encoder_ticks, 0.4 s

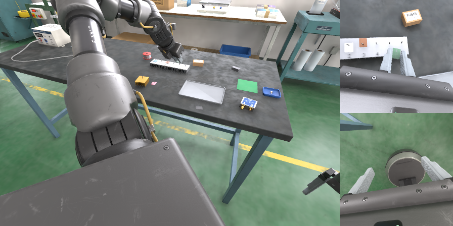R joints 119 -4 -109 98 -65 25 -167, 456 25 820, 0 0 -100, 0 -100 0, 110. L joints 8 119 -35 93 -27 6 -53, 438 775 874, 57 30 -77, 47 -89 0, 19. Torso joints 517. Camera 84 76 1219, 30 68 -67, 92 -40 0
3398,2001,812,3166,1305,2337,150,110,2141,3401,1645,3104,1740,2115,1442,19,517

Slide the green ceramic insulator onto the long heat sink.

3398,2002,812,3166,1305,2337,150,110,2097,3361,1668,3045,1708,2016,1529,9,517
